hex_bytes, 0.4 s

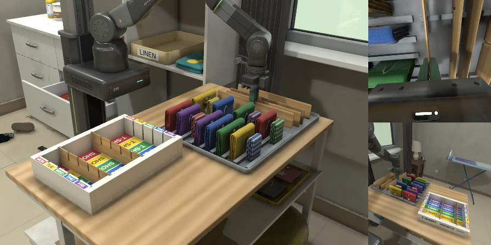R 259 569 1274, 0 100 0, 66 0 75, 3. Base. Camera 638, 0 45 89, 100 -1 0

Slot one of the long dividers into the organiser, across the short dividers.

82471F40F8067FF885FFF800800800
